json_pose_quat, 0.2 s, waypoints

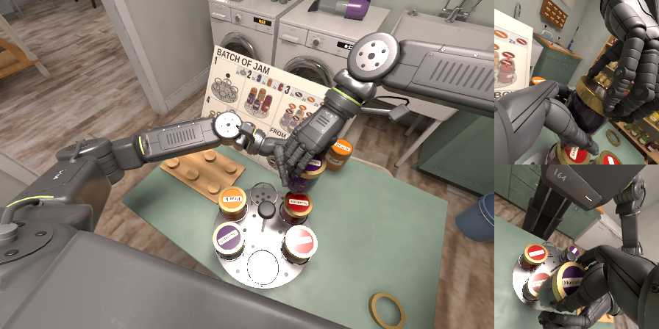R 401 -24 246, 0 0 -100, -82 58 0, 65, tips 13 -2 105, 18 75 105, 4 77 105, -11 72 102, -23 73 92. L 411 -18 190, -61 -72 -34, -76 65 0, 81, tips 12 10 103, 18 -89 104, 3 -89 105, -11 -90 102, -23 -85 87. Base. Camera 124 22 601, 54 17 -82, 30 -95 0
{"right": {"position": [0.401, -0.024, 0.246], "rotation": [0.001, -0.460, 0.888, -0.001], "gripper": 0.065, "thumb": [0.013, -0.002, 0.105], "index": [0.018, 0.075, 0.105], "middle": [0.004, 0.077, 0.105], "ring": [-0.011, 0.072, 0.102], "little": [-0.023, 0.073, 0.092]}, "left": {"position": [0.411, -0.018, 0.190], "rotation": [0.521, 0.344, -0.742, 0.242], "gripper": 0.081, "thumb": [0.012, 0.010, 0.103], "index": [0.018, -0.089, 0.104], "middle": [0.003, -0.089, 0.105], "ring": [-0.011, -0.090, 0.102], "little": [-0.023, -0.085, 0.087]}, "base": [0.000, 0.000, 0.000]}

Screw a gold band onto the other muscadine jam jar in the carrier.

{"right": {"position": [0.401, -0.023, 0.248], "gripper": 0.051, "thumb": [0.015, 0.041, 0.100], "index": [0.017, 0.045, 0.100], "middle": [0.003, 0.066, 0.104], "ring": [-0.009, 0.065, 0.102]}, "left": {"gripper": 0.076, "thumb": [0.012, 0.006, 0.104], "index": [0.018, -0.081, 0.105], "middle": [0.003, -0.084, 0.105], "ring": [-0.011, -0.085, 0.102], "little": [-0.023, -0.080, 0.090]}}
